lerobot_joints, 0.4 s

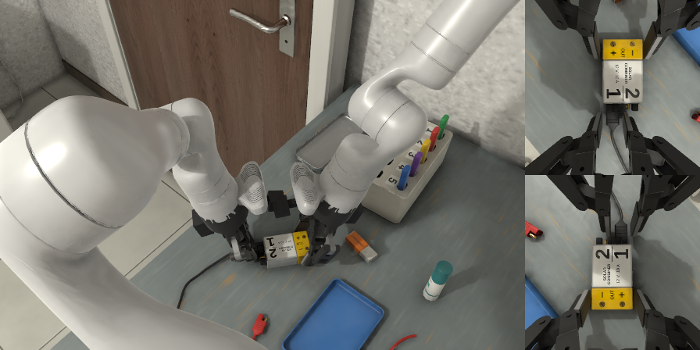R joints 18 48 -33 107 58 22 145, 454 31 30, 17 26 -95, 83 -56 0, 60. L joints -3 55 -34 88 17 48 92, 523 111 33, -14 -21 -97, -83 56 0, 29. Camera 154 392 797, 47 -41 -78, -68 -73 -2
{"right_j1.pos": 18.1, "right_j2.pos": 48.1, "right_j3.pos": -32.9, "right_j4.pos": 106.6, "right_j5.pos": 58.2, "right_j6.pos": 21.7, "right_j7.pos": 145.0, "right_grip.pos": 71, "left_j1.pos": -2.6, "left_j2.pos": 54.7, "left_j3.pos": -34.2, "left_j4.pos": 87.6, "left_j5.pos": 17.3, "left_j6.pos": 48.4, "left_j7.pos": 91.9, "left_grip.pos": 34}

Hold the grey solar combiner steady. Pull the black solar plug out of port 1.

{"right_j1.pos": 18.5, "right_j2.pos": 48.4, "right_j3.pos": -32.2, "right_j4.pos": 106.5, "right_j5.pos": 58.7, "right_j6.pos": 21.2, "right_j7.pos": 144.5, "right_grip.pos": 71, "left_j1.pos": -2.4, "left_j2.pos": 54.9, "left_j3.pos": -34.1, "left_j4.pos": 87.7, "left_j5.pos": 17.5, "left_j6.pos": 48.0, "left_j7.pos": 91.8, "left_grip.pos": 34}
